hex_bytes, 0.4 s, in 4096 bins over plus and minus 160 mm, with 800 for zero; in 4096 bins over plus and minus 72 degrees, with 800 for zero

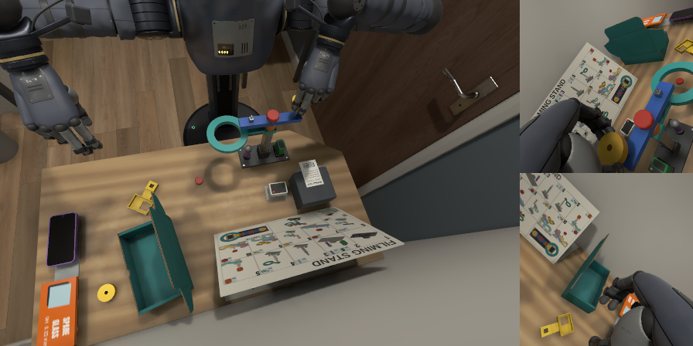R -288 453 248, 0 100 0, 40 0 -92, 44, tips 15 17 124, 24 76 125, 6 76 126, -10 40 66, -21 39 59. L 165 486 394, 1 100 -2, 30 1 95, 35, tips 15 -18 124, 24 -68 126, 6 -68 125, -10 -42 56, -22 -41 51. Base. Camera 784, 11 92 36, 99 -12 0

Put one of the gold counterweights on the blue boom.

8008008008008008008BC80080080080080080080080080080080080080080080080480182C800800800CB5800800800800800800800800800800800800800800800800800800
